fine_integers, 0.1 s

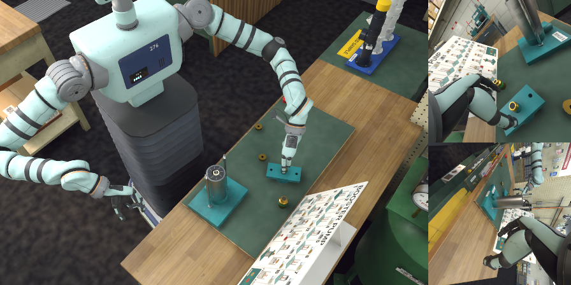R 397 -308 164, 56 -15 -82, 27 96 0, 32, tips 13 8 105, 13 70 106, 5 37 62. L 549 190 101, 0 0 -100, -60 80 0, 41, tips 13 -3 105, 13 -76 106, 5 -36 62. Base. Camera 949 -385 1144, -48 35 -80, 64 76 -5
39740,-30785,16351,3422,25077,-1045,3230,1288,847,10461,1296,7002,10551,518,3671,6215,54909,18982,10134,9967,-29782,-72,4089,1272,-283,10490,1318,-7640,10561,528,-3626,6222,0,0,0

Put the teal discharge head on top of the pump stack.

39753,-30767,16354,3424,25076,-1038,3204,1272,860,10462,1299,7023,10552,519,3671,6188,54897,18967,10128,9964,-29782,-71,4274,1271,-83,10490,1371,-7843,10560,478,-3676,6772,-4,-13,-3
